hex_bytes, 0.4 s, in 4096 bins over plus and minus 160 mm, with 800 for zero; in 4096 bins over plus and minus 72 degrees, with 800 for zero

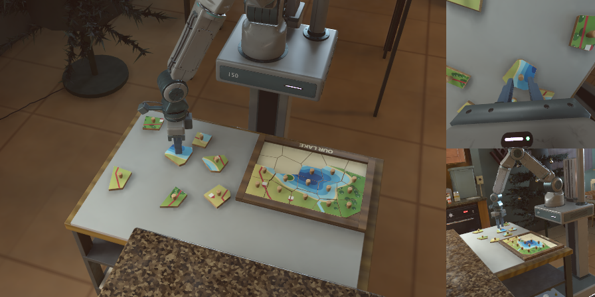R -135 1028 998, 0 100 0, -7 0 100, 30. Base. Camera 1864, 0 72 69, 100 0 0

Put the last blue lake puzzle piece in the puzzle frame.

82B8068CA8007FE811B9A800800800
